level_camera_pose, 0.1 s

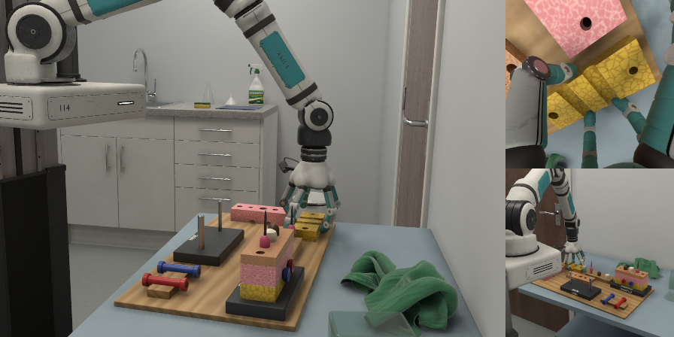R 142 359 1200, 0 100 0, 97 0 -25, 63, tips 0 -38 147, 110 -36 130, 24 33 147, -24 33 147, -110 -36 130. Camera 1170, 0 19 98, 100 -2 0
R535590550500600500597500475063t500500500i500500500m500500500r500500500l500500500

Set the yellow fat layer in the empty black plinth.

R535590550500600500597500475045t500505500i502499498m494492500r506492500l498499498
